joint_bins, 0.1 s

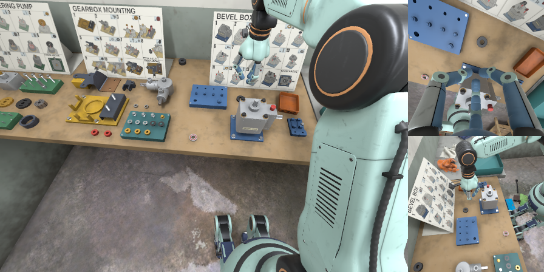R joints -5 25 67 -1 77 111, 556 45 163, 1 0 -100, -28 -96 0, 15, tips 0 -16 145, 13 7 145, -13 7 145. Torso joints 175. Camera 48 210 560, 53 0 -85, 0 -100 0

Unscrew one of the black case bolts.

125 117 146 127 122 146 9 128 121 131 137 133 133 119 133 133 128
